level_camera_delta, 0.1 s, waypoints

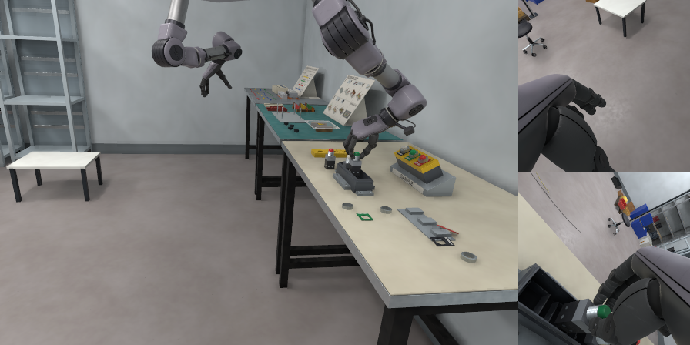R 330 312 1076, -5 93 37, -100 -4 -4, 14, tips 15 32 124, 22 61 125, 5 61 126, -12 42 56, -28 39 51. L -181 188 1639, 33 92 23, 93 -28 -23, 96, tips 15 12 123, 26 -105 124, 5 -106 125, -16 -106 122, -40 -102 103. Base. Camera 1211, 1 34 94, 100 -4 0

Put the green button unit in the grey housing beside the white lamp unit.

R500508500499500500486t501514496i500494498m500492497r500500501l500500501 L500500500 B500500500
